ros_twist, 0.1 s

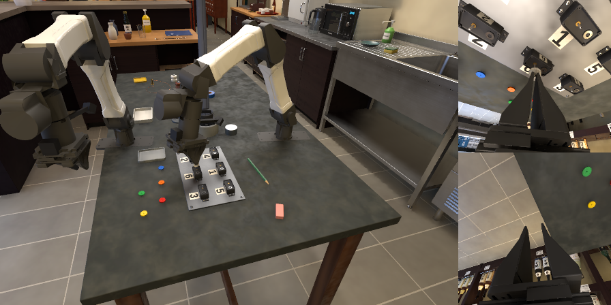R 380 -308 984, 6 0 -100, 1 100 0, 20. L 274 -35 905, 15 -18 -97, 79 62 1, 4. Camera 920 -6 1375, -82 9 -56, 10 100 2

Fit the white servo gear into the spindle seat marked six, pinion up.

right_twist: {linear: {x: 0.000, y: 0.000, z: 0.000}, angular: {x: 0.00, y: 0.00, z: 0.00}}
right_gripper: {position: 0.020}
left_twist: {linear: {x: -0.003, y: 0.003, z: -0.014}, angular: {x: 0.00, y: 0.00, z: 0.00}}
left_gripper: {position: 0.000}
